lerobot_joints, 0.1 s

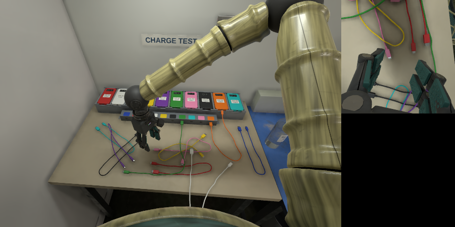R joints 118 21 52 119 -72 -61 39, 568 -10 904, -9 -9 -99, -69 72 0, 60. Torso joints 644. Base. Camera 130 -16 1495, 70 -14 -70, -19 -98 0
{"j1.pos": 117.6, "j2.pos": 21.2, "j3.pos": 51.9, "j4.pos": 119.1, "j5.pos": -72.4, "j6.pos": -60.8, "j7.pos": 38.8, "grip.pos": 53, "t1.pos": 644.0, "forward.pos": 0.0, "left.pos": 0.0, "turn_left.pos": 0.0}

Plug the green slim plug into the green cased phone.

{"j1.pos": 116.1, "j2.pos": 16.5, "j3.pos": 54.4, "j4.pos": 120.4, "j5.pos": -74.8, "j6.pos": -60.9, "j7.pos": 33.8, "grip.pos": 53, "t1.pos": 644.5, "forward.pos": 0.2, "left.pos": 0.0, "turn_left.pos": 0.0}
